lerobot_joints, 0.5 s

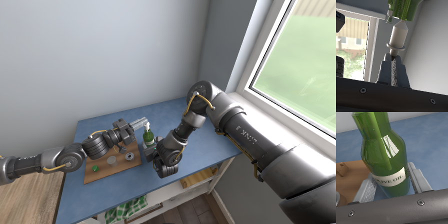R joints 92 -11 -144 106 -24 -82 -14, 545 41 40, 87 36 -34, 38 -92 0, 55. L joints 64 45 -96 119 20 -12 62, 541 48 204, 54 -84 0, 84 54 0, 5. Torso joints 701. Camera 134 -10 605, 75 -9 -66, -12 -99 0
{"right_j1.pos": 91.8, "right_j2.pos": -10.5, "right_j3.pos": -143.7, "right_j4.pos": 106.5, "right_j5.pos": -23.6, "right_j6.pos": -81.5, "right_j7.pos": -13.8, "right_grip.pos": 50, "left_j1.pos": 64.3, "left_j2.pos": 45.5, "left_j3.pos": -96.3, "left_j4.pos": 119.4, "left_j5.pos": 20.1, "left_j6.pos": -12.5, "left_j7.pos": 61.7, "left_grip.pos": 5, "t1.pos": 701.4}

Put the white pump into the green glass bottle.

{"right_j1.pos": 91.6, "right_j2.pos": -10.6, "right_j3.pos": -143.8, "right_j4.pos": 106.3, "right_j5.pos": -23.6, "right_j6.pos": -81.5, "right_j7.pos": -13.8, "right_grip.pos": 41, "left_j1.pos": 59.8, "left_j2.pos": 44.1, "left_j3.pos": -97.3, "left_j4.pos": 115.4, "left_j5.pos": 23.0, "left_j6.pos": -8.7, "left_j7.pos": 58.2, "left_grip.pos": 0, "t1.pos": 702.3}
